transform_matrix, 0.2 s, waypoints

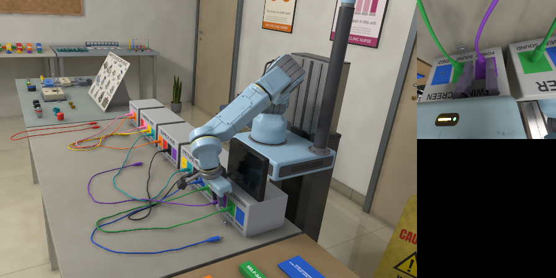R 503 314 63, -26 0 -97, 1 -100 0, 24. Base. Camera 1020 1116 630, -48 -80 -37, -87 49 7
matrix: 0.966 0.005 -0.258 0.503 0.006 -1.000 0.001 0.314 -0.258 -0.002 -0.966 0.063; gripper: 0.024
base: 0.000 0.000 0.000

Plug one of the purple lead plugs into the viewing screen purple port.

matrix: 0.967 -0.018 -0.255 0.518 -0.015 -1.000 0.011 0.326 -0.255 -0.006 -0.967 0.074
